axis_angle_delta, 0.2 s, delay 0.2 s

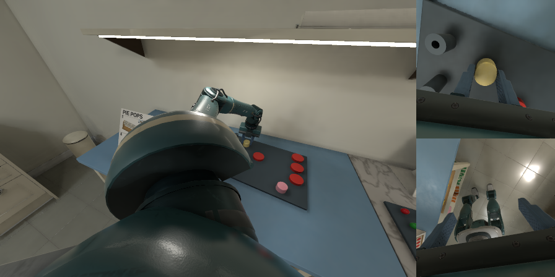R 327 -131 403, 0 0 -100, 0 -100 0, 110. L 434 637 40, 4 9 -99, 81 -59 -2, 37. Base. Head 75 39. Camera 51 83 572, 20 76 -62, 97 -25 0

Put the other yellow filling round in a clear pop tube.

left position: -0.4 0.2 2.0; rotation: -0.92 0.27 0.27 0.1; gripper: 3.5
base: 0.0 0.0 0.0
head: -0.2 0.0
